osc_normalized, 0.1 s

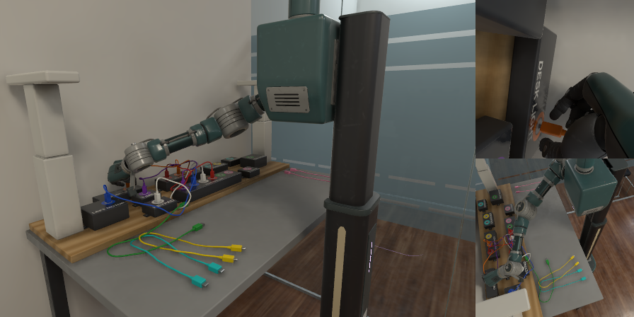R 649 159 71, 48 -63 -62, 79 61 -1, 13, tips 14 27 124, 15 68 125, 6 43 71, -10 41 63, -22 39 57. Base. Camera -286 701 402, 60 -77 -23, -79 -61 -1

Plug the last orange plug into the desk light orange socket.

[0.011, -0.001, 0.015, 0.028, 0.035, 0.073, 0.73, 0.007, 0.004, 0.002, 0.000, 0.000, 0.000, 0.000, 0.000, 0.000, 0.001, 0.001, 0.009, 0.005, 0.000, 0.008, 0.000, 0.000, 0.000]
